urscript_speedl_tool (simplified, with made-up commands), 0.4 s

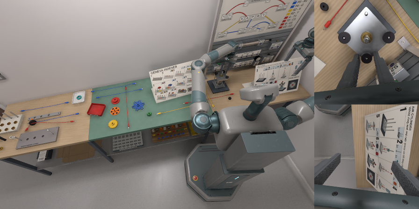R 900 845 880, 0 100 0, -2 0 100, 128. L 517 1035 1061, 0 100 0, -89 0 45, 34. Base. Camera 1192, -7 82 57, 100 8 0

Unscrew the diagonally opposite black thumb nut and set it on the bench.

right: speedl(in_tool([0.000, 0.000, 0.000, 0.00, 0.00, 0.00]), a=5)
right: rq_move(0)
left: speedl(in_tool([0.000, 0.000, 0.000, 0.00, 0.01, -0.23]), a=5)
left: rq_move(255)
set_base([0.000, 0.000, 0.000])
